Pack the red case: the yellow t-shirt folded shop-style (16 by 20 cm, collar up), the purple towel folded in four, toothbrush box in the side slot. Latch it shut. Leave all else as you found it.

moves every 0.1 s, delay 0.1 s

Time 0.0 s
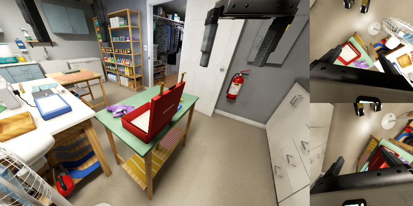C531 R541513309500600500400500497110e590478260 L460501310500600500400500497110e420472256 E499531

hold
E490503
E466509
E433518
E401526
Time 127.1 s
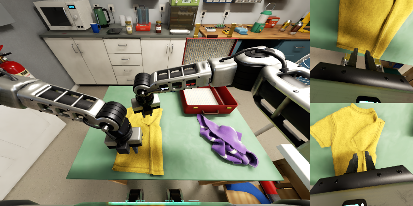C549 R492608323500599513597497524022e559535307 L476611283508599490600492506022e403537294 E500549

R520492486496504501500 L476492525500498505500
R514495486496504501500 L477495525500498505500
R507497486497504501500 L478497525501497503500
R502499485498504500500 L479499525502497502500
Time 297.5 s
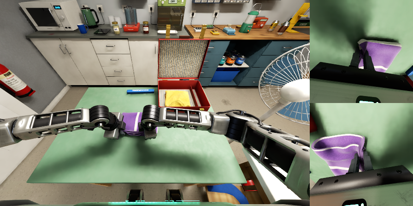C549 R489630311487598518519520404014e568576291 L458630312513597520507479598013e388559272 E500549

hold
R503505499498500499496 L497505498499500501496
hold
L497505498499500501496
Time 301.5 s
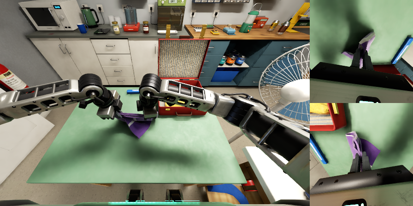C549 R490606321488598517519519404007e566565297 L458606321512598518506481598009e388550277 E500549

R502517492 L498516493
R502518491 L498518492
R502519491501501499500 L498518492502499501500
R502520491 L498518492
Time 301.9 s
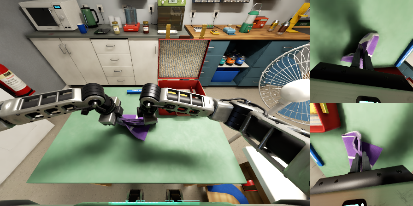C549 R490614317488598518519520404007e567570295 L458614318512598519507480598009e387554275 E500549

R502519492501500499500 L498518492501500500500
R502519492 L498518492501500500500
R502518493501500499500 L498517493
R502516494e502504497 L498515494
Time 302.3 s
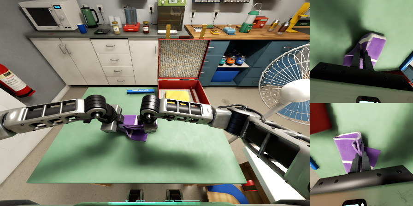C549 R490621314488598519519521404007e567573293 L458621315512597520506479598009e387556273 E500549

R502512495501500499500 L498512495501500500500
R502509497 L498509497
R502506498 L498505498501500501500
hold
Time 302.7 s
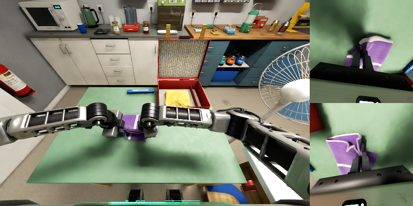C549 R490627312488597520520522404007e567575291 L458627312512597521506478597009e387559271 E500549

hold
hold
R500500500500500500500
hold
L498500501
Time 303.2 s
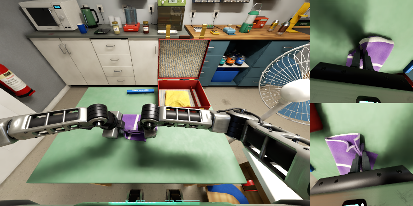C549 R489626311488597521519523405007e568575291 L458627312511597521507478597009e387559271 E500549

hold
R500500500500500500500
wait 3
R500501500500500500523
hold
hold
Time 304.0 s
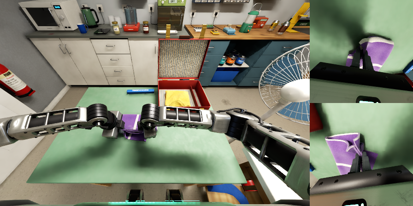C549 R489626311488597521519523405028e568575291 L457627312511597521507478597009e387559271 E500549

hold
hold
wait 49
R500500501500500499500
R500500501500501498500
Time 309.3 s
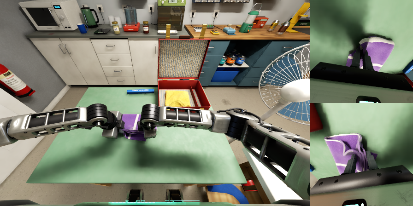C549 R489626311488597521519523405030e568575291 L457627312511597521507478597009e387559271 E500549

hold
hold
hold
R502501497
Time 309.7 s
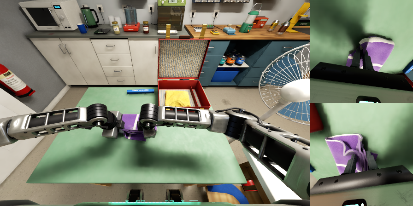C549 R489626312490597521519522404030e567575291 L457627312511597521507478597009e387559271 E500549

R503502493500499501500
R503502490
R502500487501500501500
R502498484
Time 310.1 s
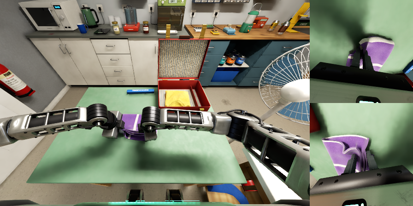C549 R490627307488597521519523405030e569576290 L457627312511597521507478597009e387559271 E500549

R502495483501500500500
R501493487501500500500
R500491492502500500500
R501489497
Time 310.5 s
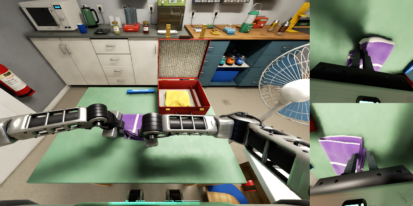C549 R491624302488596524519526405030e570577289 L457627312511597521507478597009e387559271 E500549

R500488501
R500489503501500500500
R499491503
R499495502
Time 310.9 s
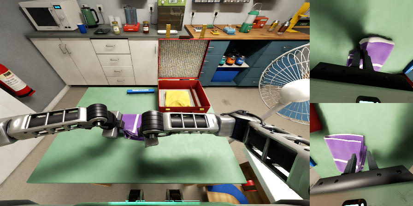C549 R491619302488596525519527406030e569575290 L457627312511597521507478597009e387559271 E500549

R500498501
hold
hold
R498502498499500501492
R495503496497500503500
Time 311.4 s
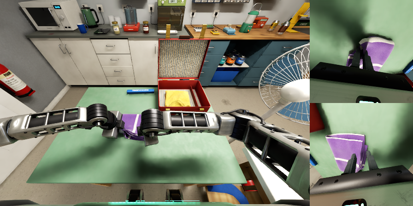C549 R491619303487596525519527406030e569575290 L457627312511597521507478597009e387559271 E500549

R493505494496499505492
R491506493495499506500
R489507493494499507494
R488507494493499508500
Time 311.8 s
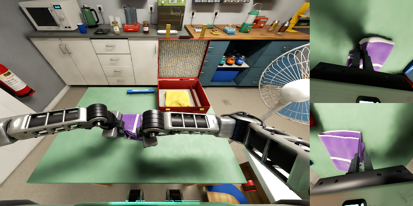C549 R488621300481596519519523404014e570577289 L457627312511597521507478597009e387559271 E500549

R488508495493499508497
R487507496493499508500e501504496
R487507496493499508500e501503497
R488507497494499507500
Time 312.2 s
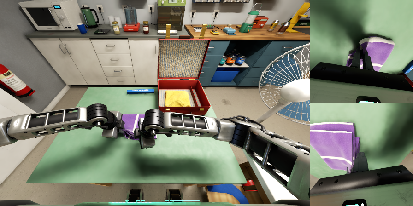C549 R482624298470595509518515403000e570580286 L457627312511597521507478597009e387559271 E500549

R488508500
R487507502499500501500
R489507504
R491507505
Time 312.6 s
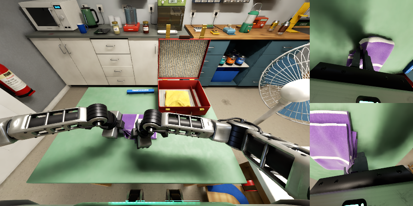C549 R476627298463593503518510402000e567581286 L457627312511597521507478597009e387559271 E500549

R494506507
R496505509
R499505507
R500505502
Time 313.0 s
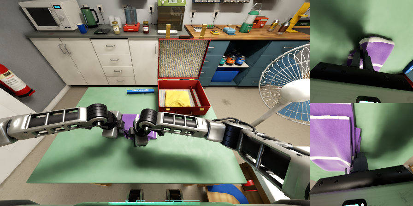C549 R474630301464593503518510402000e565582286 L457627312511597521507478597009e387559271 E500549

R500503500
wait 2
R501501500
R502501500
R504502500
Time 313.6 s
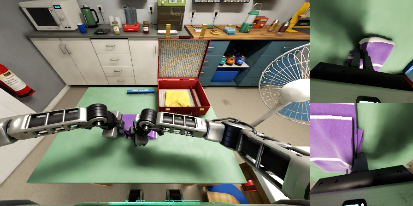C549 R474631301463593503518510402000e565582286 L457627312511597521507478597009e387559271 E500549

R506502501
R507502501500500500500
R507502500
R507502500
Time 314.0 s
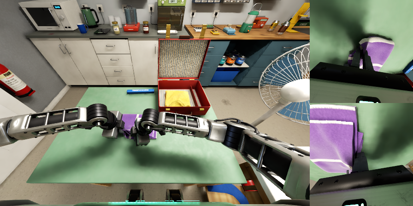C549 R476631302463593503518510402000e567582285 L457627312511597521507478597009e387559271 E500549

R507502500
R507502501
R507502501
R505503500
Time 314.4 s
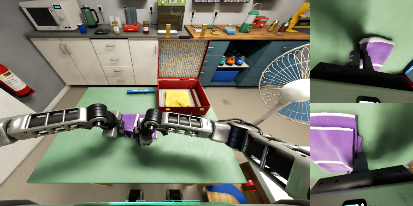C549 R478631302463593503518511402000e569582285 L457627312511597521507478597009e387559271 E500549

R504503500
hold
hold
hold
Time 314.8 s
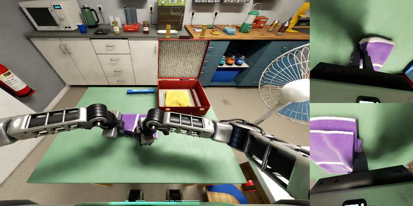C549 R479631302463593503518511402000e570582285 L457627312511597521507478597009e387559271 E500549

R507493497503501497500
R512483496506502493500
R513477499509502491500
R513477501510501490500
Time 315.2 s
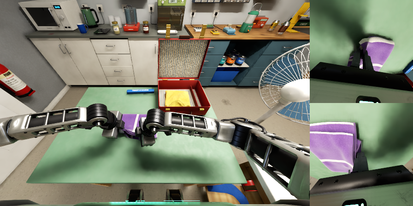C549 R483626301469595510517516403000e571580285 L457627312511597521507478597009e387559271 E500549

R508486501506501493500e497490509
R503495501
hold
R500500500500500500500
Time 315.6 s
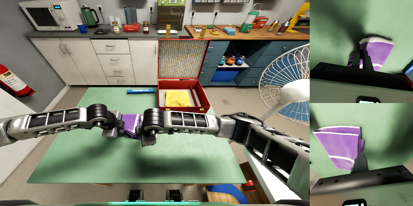C549 R486621301477596517517521404000e570577289 L457627312511597521507478597009e387559271 E500549

R500500500501500500540
R500501500501500500540 L500499500
R500501501502500499527 L501498500
R500501502503500498500 L501497500
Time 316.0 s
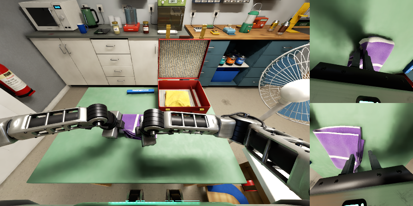C549 R486621301477596518517523404046e570577289 L457627312511597521507478597009e387559271 E500549

R500500502504501497500 L501496500
R501500502505501497500 L501496501
R500501503506501497500 L501496501
R501503503505501497500 L502495501
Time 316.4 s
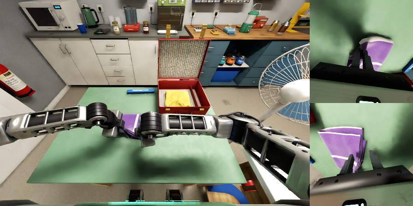C549 R486622303482595526517530406046e568577289 L458625312511597521507478597009e387558272 E500549

R501504502504500497500 L502495500
R501506501 L501496500
R500509501 L501497501
R500511502 L501497501
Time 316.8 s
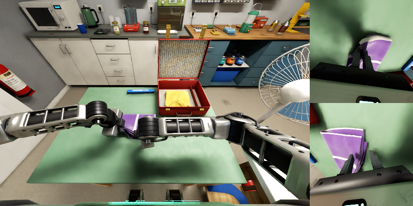C549 R486624303484594530518532407046e567577289 L458623312511597521507478597009e387558272 E500549

R501511501 L501497500
R501510500
R500508500 L500499500501500500500
hold
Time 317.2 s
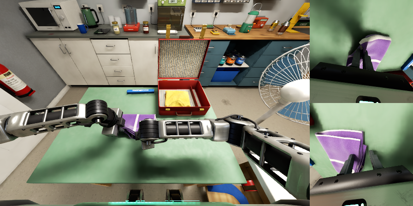C549 R486628304484594530518532407046e567579288 L459622312511597521507478597009e387558272 E500549

R500501500
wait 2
R500500503
R500500506500501500500
R499501506
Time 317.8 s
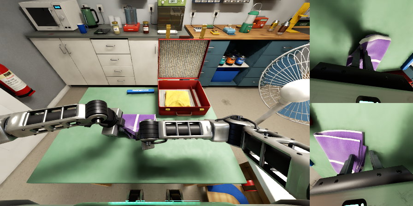C549 R486629304484594530518532407046e567579288 L459622312511597522507477597009e387558272 E500549

R499503503
hold
R500501500
hold
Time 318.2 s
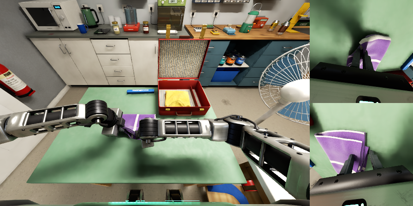C549 R486630306484594530517532407046e567579288 L459622312511597522507477597009e387558272 E500549

hold
R499502501500500500492
R499503503
R499503503499500500492
R499503503
R500502502500500500497
